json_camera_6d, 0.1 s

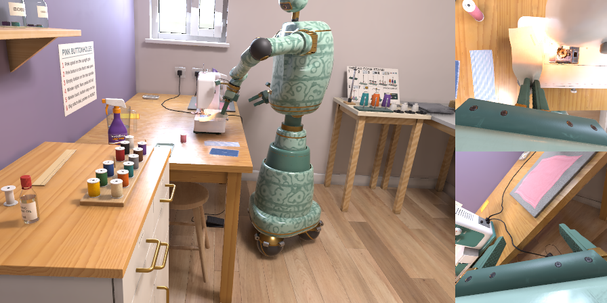R 170 -330 2340, -89 36 29, 35 12 93, 110. L -22 -207 1819, -37 86 35, 16 -31 94, 7. Base. Camera 1278, 6 -94 -33
{"right": {"position": [0.170, -0.330, 2.340], "rotation": [-0.299, -0.924, 0.238, 0.354, 0.124, 0.927], "gripper": 0.110}, "left": {"position": [-0.022, -0.207, 1.819], "rotation": [-0.916, -0.401, 0.028, 0.163, -0.307, 0.938], "gripper": 0.007}, "base": [0.000, 0.000, 0.000]}

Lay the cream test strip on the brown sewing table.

{"right": {"position": [0.170, -0.330, 2.340], "rotation": [-0.299, -0.924, 0.238, 0.354, 0.124, 0.927], "gripper": 0.110}, "left": {"position": [-0.012, -0.236, 1.796], "rotation": [-0.917, -0.398, 0.029, 0.163, -0.306, 0.938], "gripper": 0.008}, "base": [0.000, 0.000, 0.000]}
